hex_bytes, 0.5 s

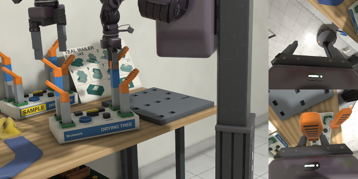R -107 360 1730, 0 100 0, 40 0 -92, 42. L -234 184 1110, 0 100 0, 36 0 93, 110. Base. Camera 616, -1 26 96, 100 4 0

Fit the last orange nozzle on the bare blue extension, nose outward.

7E08DF4E08008008009F17FE8027FF800800800000800800800
